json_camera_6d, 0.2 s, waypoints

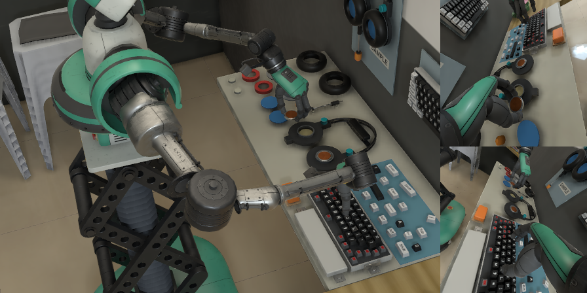R 297 124 1580, 8 74 67, 5 -68 74, 64, tips 15 7 125, 24 86 126, 7 86 126, -10 40 66, -22 39 59. L 201 -94 1868, 8 74 67, -78 -37 50, 35, tips 15 -22 125, 23 -72 125, 6 -71 125, -10 -42 58, -22 -41 52. Base. Camera 1249, -9 -74 -66
{"right": {"position": [0.297, 0.124, 1.580], "rotation": [-0.996, 0.023, 0.089, 0.050, -0.675, 0.736], "gripper": 0.064, "thumb": [0.015, 0.007, 0.125], "index": [0.024, 0.086, 0.126], "middle": [0.007, 0.086, 0.126], "ring": [-0.010, 0.040, 0.066], "little": [-0.022, 0.039, 0.059]}, "left": {"position": [0.201, -0.094, 1.868], "rotation": [-0.616, 0.563, -0.551, -0.784, -0.367, 0.502], "gripper": 0.035, "thumb": [0.015, -0.022, 0.125], "index": [0.023, -0.072, 0.125], "middle": [0.006, -0.071, 0.125], "ring": [-0.010, -0.042, 0.058], "little": [-0.022, -0.041, 0.052]}, "base": [0.000, 0.000, 0.000]}

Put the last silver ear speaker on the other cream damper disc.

{"right": {"position": [0.297, 0.124, 1.580], "rotation": [-0.996, 0.023, 0.088, 0.050, -0.676, 0.735], "gripper": 0.064, "thumb": [0.015, 0.007, 0.125], "index": [0.024, 0.086, 0.126], "middle": [0.007, 0.086, 0.126], "ring": [-0.010, 0.040, 0.066], "little": [-0.021, 0.039, 0.059]}, "left": {"position": [0.232, -0.071, 1.851], "rotation": [-0.615, 0.567, -0.548, -0.784, -0.361, 0.505], "gripper": 0.020, "thumb": [0.015, -0.029, 0.123], "index": [0.023, -0.068, 0.124], "middle": [0.006, -0.068, 0.124], "ring": [-0.011, -0.042, 0.057], "little": [-0.021, -0.041, 0.053]}, "base": [0.000, 0.000, 0.000]}
